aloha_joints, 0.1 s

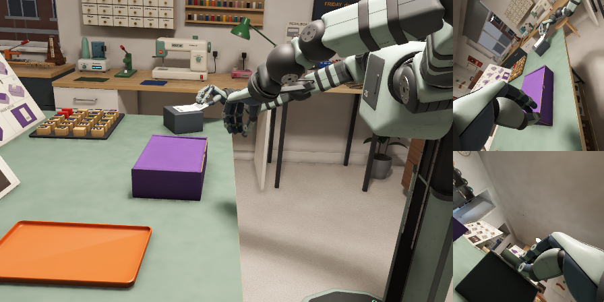R joints 53 40 106 21 -52 -68 -62, 630 -352 92, 57 69 -45, 38 26 89, 0, tips 13 29 104, 18 41 105, 3 42 105, -10 42 102. L joints 167 54 8 124 16 -16 -71, 451 230 184, 9 -11 -99, -70 70 -14, 7, tips 13 -29 105, 17 -49 106, 3 -48 105, -11 -50 102. Torso joints 712. Base. Camera 416 1037 442, 8 -93 -36, -99 -10 5
[2.917, 0.950, 0.148, 2.171, 0.281, -0.275, -1.235, 0.08, 0.013, -0.029, 0.105, 0.017, -0.049, 0.106, 0.003, -0.048, 0.105, -0.011, -0.050, 0.102, 0.931, 0.698, 1.847, 0.374, -0.907, -1.178, -1.090, 0.00, 0.013, 0.029, 0.104, 0.018, 0.041, 0.105, 0.003, 0.042, 0.105, -0.010, 0.042, 0.102, 0.712, 0.000, 0.000, 0.000]

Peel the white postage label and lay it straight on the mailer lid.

[2.916, 0.951, 0.147, 2.173, 0.280, -0.272, -1.236, 0.08, 0.013, -0.029, 0.105, 0.017, -0.049, 0.106, 0.003, -0.049, 0.106, -0.011, -0.050, 0.102, 1.003, 0.739, 1.658, 0.386, -1.106, -1.056, -0.866, 0.00, 0.013, 0.033, 0.104, 0.018, 0.040, 0.105, 0.003, 0.043, 0.105, -0.010, 0.042, 0.102, 0.713, 0.000, 0.000, 0.000]
